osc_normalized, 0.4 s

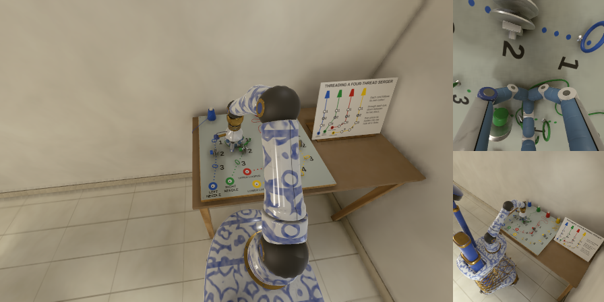R 572 44 780, 1 1 -100, 96 -27 1, 0, tips 0 -8 134, 6 3 134, -7 4 134. Base. Head -6 51. Camera 15 142 1456, 62 -7 -78, -11 -99 0

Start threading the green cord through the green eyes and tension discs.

[-0.004, -0.003, 0.008, 0.000, 0.000, 0.000, 1.00, 0.000, 0.032, 0.000, -0.019, -0.010, -0.003, 0.022, -0.009, 0.001, 0.000, 0.000, 0.000, 0.000, 0.000]
